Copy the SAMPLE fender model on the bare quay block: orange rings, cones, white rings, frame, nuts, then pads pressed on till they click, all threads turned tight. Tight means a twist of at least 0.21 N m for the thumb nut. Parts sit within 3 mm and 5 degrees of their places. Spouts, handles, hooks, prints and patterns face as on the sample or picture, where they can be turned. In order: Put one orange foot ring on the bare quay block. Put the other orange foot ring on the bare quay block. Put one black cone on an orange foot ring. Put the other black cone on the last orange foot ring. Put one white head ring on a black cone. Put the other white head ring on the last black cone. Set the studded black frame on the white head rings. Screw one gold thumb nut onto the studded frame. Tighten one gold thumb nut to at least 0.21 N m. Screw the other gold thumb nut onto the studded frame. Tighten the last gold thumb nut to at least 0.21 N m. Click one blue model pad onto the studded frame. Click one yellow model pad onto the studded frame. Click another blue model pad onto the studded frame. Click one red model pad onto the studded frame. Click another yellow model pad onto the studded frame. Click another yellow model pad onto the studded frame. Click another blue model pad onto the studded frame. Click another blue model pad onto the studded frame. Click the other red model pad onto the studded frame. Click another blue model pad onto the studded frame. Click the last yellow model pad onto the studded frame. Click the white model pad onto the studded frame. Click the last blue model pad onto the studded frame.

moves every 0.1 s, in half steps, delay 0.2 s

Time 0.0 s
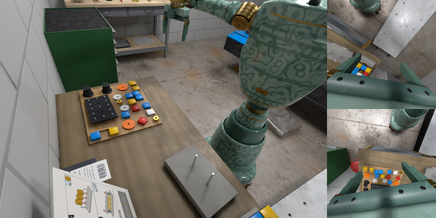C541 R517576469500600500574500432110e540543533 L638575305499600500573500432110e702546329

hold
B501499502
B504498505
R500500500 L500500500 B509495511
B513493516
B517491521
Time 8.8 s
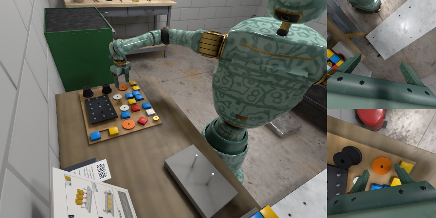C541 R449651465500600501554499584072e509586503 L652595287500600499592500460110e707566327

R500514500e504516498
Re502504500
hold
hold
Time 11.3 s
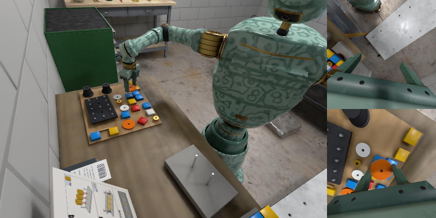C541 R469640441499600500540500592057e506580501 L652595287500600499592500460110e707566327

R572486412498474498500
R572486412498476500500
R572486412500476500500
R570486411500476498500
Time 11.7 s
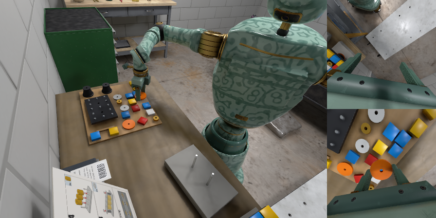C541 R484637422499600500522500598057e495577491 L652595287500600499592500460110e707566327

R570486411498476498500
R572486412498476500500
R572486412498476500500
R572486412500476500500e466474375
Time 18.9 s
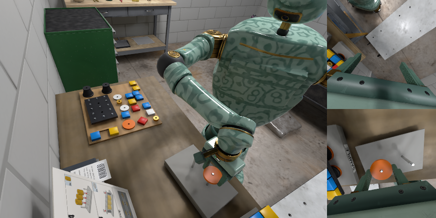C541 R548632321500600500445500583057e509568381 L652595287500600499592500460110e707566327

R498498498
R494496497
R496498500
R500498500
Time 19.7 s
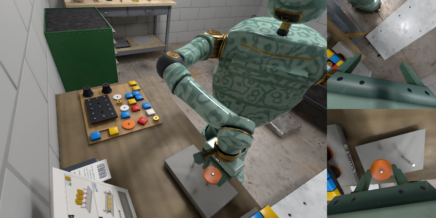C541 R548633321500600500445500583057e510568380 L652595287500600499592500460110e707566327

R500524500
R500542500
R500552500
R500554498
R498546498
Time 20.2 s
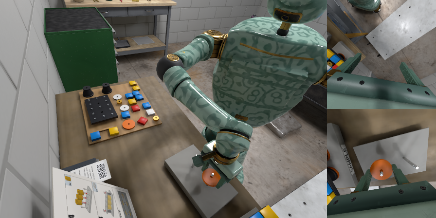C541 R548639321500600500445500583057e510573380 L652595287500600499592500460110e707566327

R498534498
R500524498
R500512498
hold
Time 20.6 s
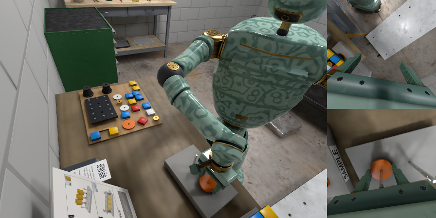C541 R548649321500600500445500583057e511578380 L652595287500600499592500460110e707566327

hold
R500500498498500500513
hold
hold
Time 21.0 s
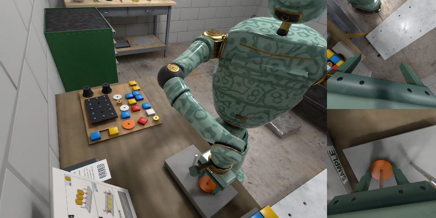C541 R548649321500600500445500583057e511579380 L652595287500600499592500460110e707566327

hold
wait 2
R500484502
R500464502
R500438500500500500500
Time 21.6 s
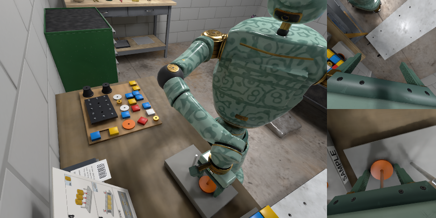C541 R548648321500600500445500583070e511578380 L652595287500600500592500460110e707566327

R500418502
R497404506
R486400513500498500500
R460424536500492500500e464448534
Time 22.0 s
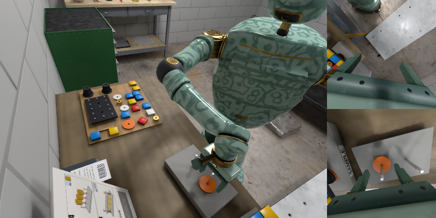C541 R548632321500600499445501583070e509569381 L652595287500600500592500460110e707566327

R433458559502488500503
R419486573502484500500
R415504575502482500500
R415516575502480500500
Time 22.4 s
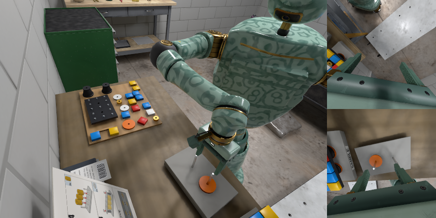C541 R536621331500600499438501579073e498562392 L652595287500600500592500460110e707566327

R415522575500480500500
R415524575500480500500
R415524575502482500500
R417522573502482500500
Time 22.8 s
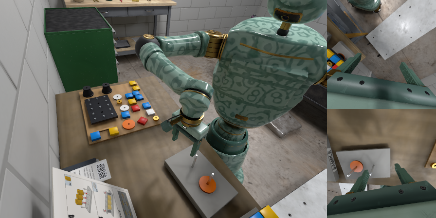C541 R518625347500600499427501569073e485567412 L652595287500600500592500460110e707566327

R417524573502480500500
R417524573502480500500
R415522573500480502500
R417522573500480502500
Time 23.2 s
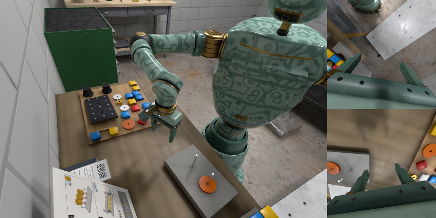C541 R502630361500600500419500559073e479571432 L652595287500600500592500460110e707566327

R417522573500482500500
R419524571500482500500
R420526569500482500500
R429530562500486500500
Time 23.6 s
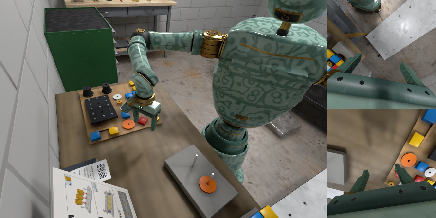C541 R482635379500600499411500545073e479573450 L652595287500600500592500460110e707566327

R442532552500490502500
R462530536
R480526520
R491516507
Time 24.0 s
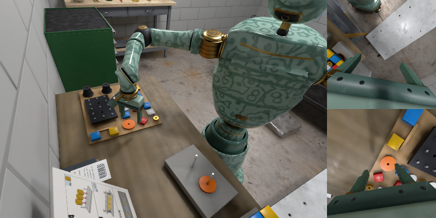C541 R470641389500600499408500538073e481573460 L652595287500600500592500460110e707566327

hold
hold
hold
hold
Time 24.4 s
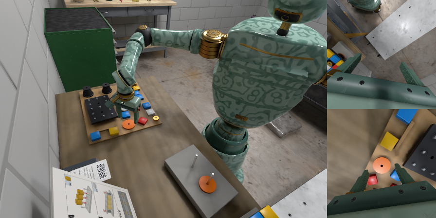C541 R469644391499600499408499538073e481574460 L652595287500600499592500460110e707566327

hold
R502498500
hold
R502498500
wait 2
R502514504
R501528506
R501534506
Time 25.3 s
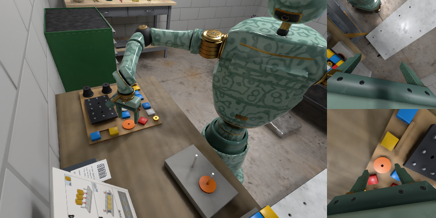C541 R469645391499600499408499538073e481574460 L652595287500600499592500460110e707566327

R502536502
R502534500
R500526502
R500514502500500500500
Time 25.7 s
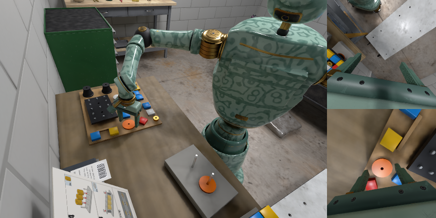C541 R469653392499600500408500538073e481575459 L652595287500600500592500460110e707566327

hold
hold
R502502502500500500460
R502502502500500500460
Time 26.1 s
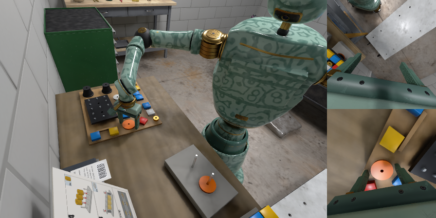C541 R469654392499600500408499538073e481576459 L652595287500600499592500460110e707566327

R500502502500500498460
R500502502500500498490
R500502502500500500490
R500502502500500500490
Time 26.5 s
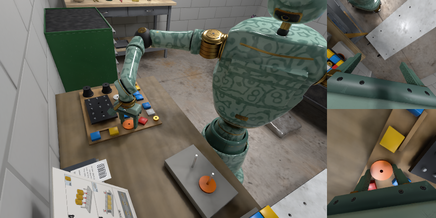C541 R469654392500600500408500538059e480576459 L652595287500600500592500460110e707566327

hold
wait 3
R500488500
R502470500
R511448495500502500500
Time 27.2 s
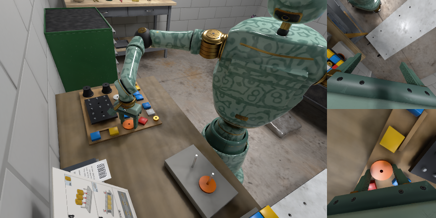C541 R469653392500600500408500538059e481576459 L652595287500600500592500460110e707566327

R526434487500504500500
R548434471500510500500
R569444458502516500500e492488465
R580456449502520500500
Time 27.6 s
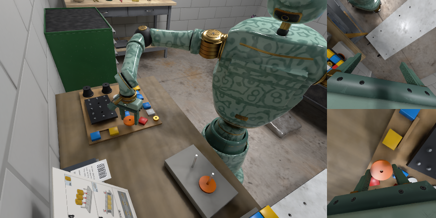C541 R475641388499600499409500542059e480574459 L652595287500600499592500460110e707566327

R585462445500520500500
R589472446500520498500
R589476446500520498500
R589478446500522500500
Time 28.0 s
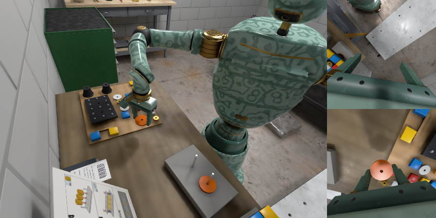C541 R493633377499600500416500555059e479572447 L652595287500600499592500460110e707566327

R589478446500522500500
R589478446500522500500
R591478444500522498500e519478407
R591478446500520498500e525474408
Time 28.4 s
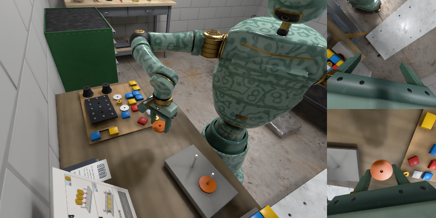C541 R509629366499600500425499566059e480570429 L652595287500600499592500460110e707566327

R589480446500520500500e530476411
R589482446498522500500e538478412
R589482446498520500500
R580488453498514500500
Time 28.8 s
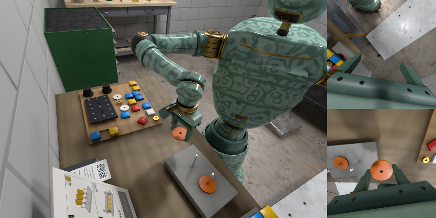C541 R528625354499600501436499577059e487565408 L652595287500600500592500460110e707566327

R565498459500510498500
R543510473
R524516487
R511512495498500500500
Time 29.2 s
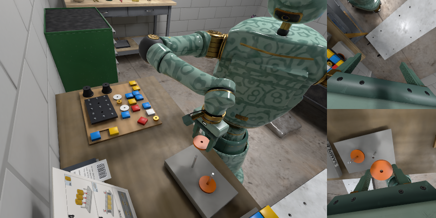C541 R545624343500600501444499583059e496563395 L652595287500600500592500460110e707566327

hold
hold
hold
hold
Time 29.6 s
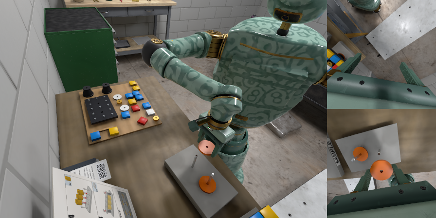C541 R546626342500600500444500583059e496564394 L652595287500600500592500460110e707566327

hold
hold
R498498504
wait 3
R487500490
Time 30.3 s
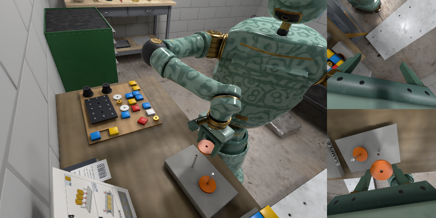C541 R546626343500600500444500583059e496564394 L652595287500600500592500460110e707566327

R472500483
R460502477
R461504475
R474510483
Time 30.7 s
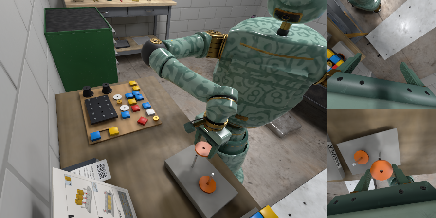C541 R539626339500600500444500583059e495565395 L652595287500600499592500460110e707566327

R491516495
R498520500
R500520500
R502520500
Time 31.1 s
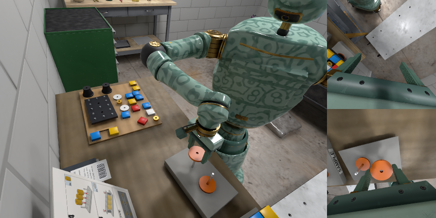C541 R537629337500600500444500583059e495568395 L652595287500600500592500460110e707566327

R502518502
R500512502
hold
hold
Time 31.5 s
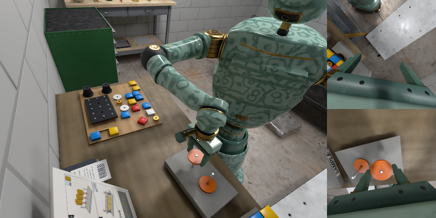C541 R537633337500600500444500583059e495570395 L652595287500600500592500460110e707566327

hold
R502510500
R502524500
R500540502
R500550502
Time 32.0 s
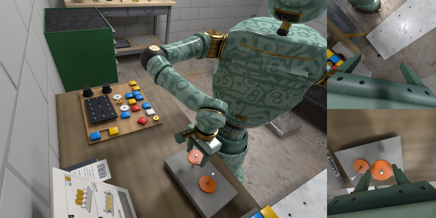C541 R537635337500600500444500583059e495572395 L652595287500600499592500460110e707566327

R500550500
R500544500
R500534500
R500522500
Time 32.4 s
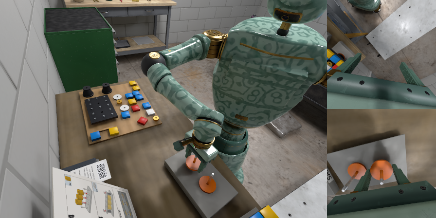C541 R537646337500600500444500583059e496578394 L652595287500600500592500460110e707566327

R500510500
hold
hold
R500500502500500500511
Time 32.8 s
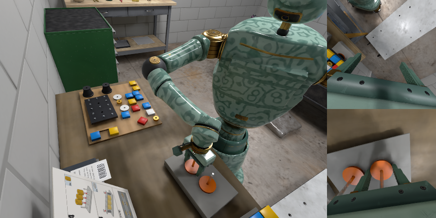C541 R537649337500600500444500583059e496580394 L652595287500600499592500460110e707566327

hold
hold
hold
hold
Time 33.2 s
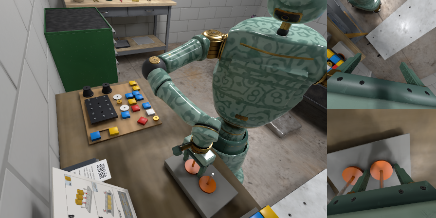C541 R537649337500600500444500583070e496580394 L652595287500600500592500460110e707566327

hold
R500484500
R500464500
R500438500
R500418502
R495404509
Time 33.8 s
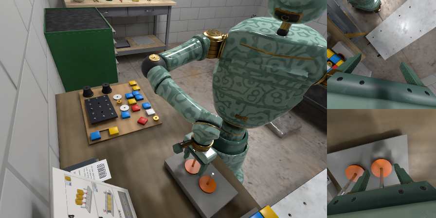C541 R537642337500600500444500583070e495576395 L652595287500600500592500460110e707566327

R484404520
R459434546500502500500
R436470571500506500482
R422494584502508500500
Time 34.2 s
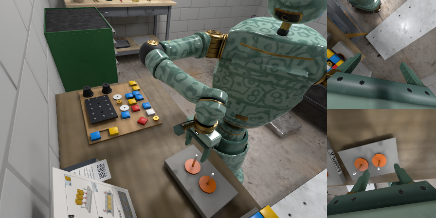C541 R533624342500600499445500583070e491565401 L652595287500600500592500460110e707566327

R420506586502508500500
R420510584502510500500
R420512584502512500500
R422512586502512500500
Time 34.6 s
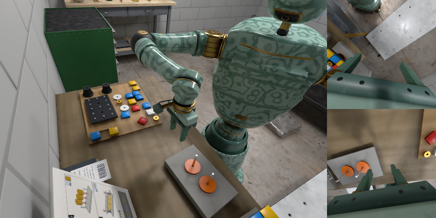C541 R514624362500600499451500587052e481566422 L652595287500600500592500460110e707566327

R422512586500510500500
R422510586500510500500
R422510584502510500500
R422512584502510500500
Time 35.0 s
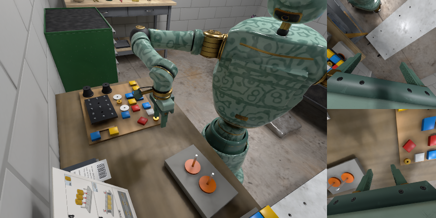C541 R498627380500600499458501591052e479569447 L652595287500600500592500460110e707566327

R422512584502512500500
R422510584502512500500
R422510584500510502500
R422510582500510502500
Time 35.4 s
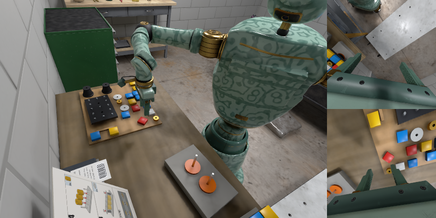C541 R483629396501600500465500594052e483571467 L652595287500600500592500460110e707566327

R424510582500510500500e529510564 Le500502500
R424508582500510500500e528514555
R424508582500512500500e527512547
R424510584502512502500
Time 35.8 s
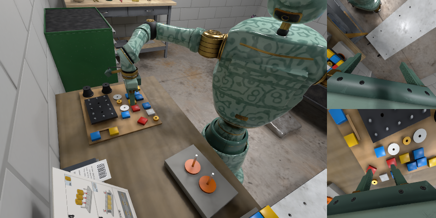C541 R465631415501600499473501596052e489572482 L652595287500600500592500460110e707566327

R422510582502510502500
R422510582500510502500
R422510582500510500500e510510515
R422508582500510500500
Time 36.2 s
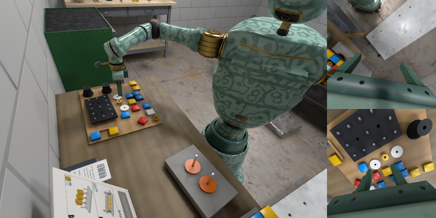C541 R450633431500600500480500598052e493573488 L652595287500600500592500460110e707566327

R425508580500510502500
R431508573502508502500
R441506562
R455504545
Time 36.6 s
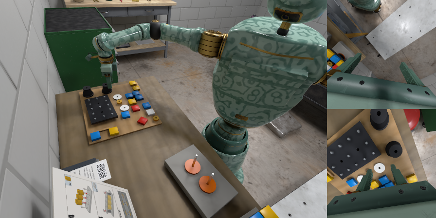C541 R435635449501600500486501599052e494574489 L652595287500600499592500460110e707566327

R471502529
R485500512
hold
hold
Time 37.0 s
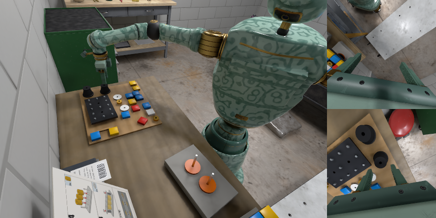C541 R428636456501600500487500599052e492574486 L652595287500600499592500460110e707566327

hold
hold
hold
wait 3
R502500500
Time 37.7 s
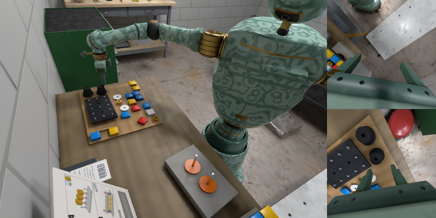C541 R428636456500600500487500599052e492574486 L652595287500600499592500460110e707566327

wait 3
R489500495
R479502488
R474512481
R474524481
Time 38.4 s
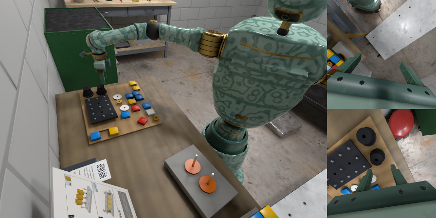C541 R425637454500600500487500599052e490574484 L652595287500600499592500460110e707566327

R483530490
R494530497
R500528500
R502522502
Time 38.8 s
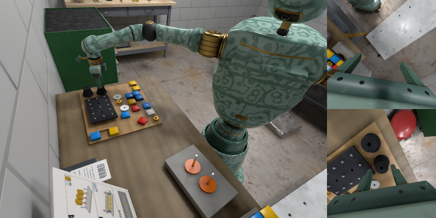C541 R422643452500600501487500599052e487573478 L652595287500600500592500460110e707566327

R502512502
hold
hold
R500500500500502502460
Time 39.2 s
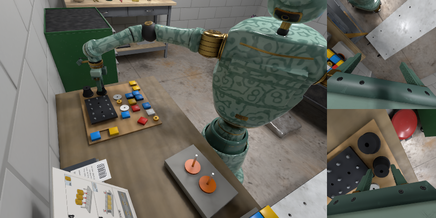C541 R422646452500600500486500599052e487573477 L652595287500600499592500460110e707566327

R500500500500502502460
R500498502500500500460
hold
hold
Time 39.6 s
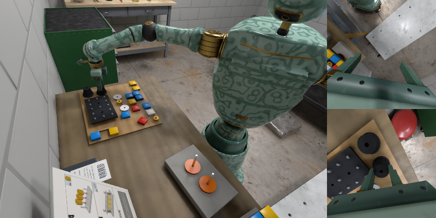C541 R422646452500600500487499599038e487574478 L652595287500600499592500460110e707566327

hold
R500482500e504508502
R504464496
R516448486
R533438474500498500500
